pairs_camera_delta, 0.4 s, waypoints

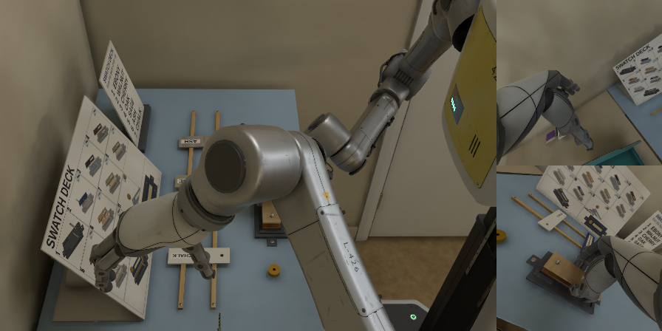R 54 80 1338, -5 68 73, -100 -2 -5, 38, tips 14 23 134, 26 77 135, 7 77 136, -11 46 61. L -112 127 698, -2 69 73, 100 0 3, 104, tips 9 10 133, 25 -112 135, 6 -113 135, -11 -113 131. Base. Camera 1076, 2 -69 -73

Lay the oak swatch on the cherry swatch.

R: position x=+0 y=+10 z=+10 grip=-15 thumb thumb_x=-2 thumb_y=+11 thumb_z=-2 index index_x=-1 index_y=-5 index_z=-1 middle middle_x=-1 middle_y=-6 middle_z=-2 ring ring_x=+0 ring_y=-1 ring_z=+0 | L: position x=+0 y=+0 z=+0 | base forward=+0 left=+0 turn_left=+0.0
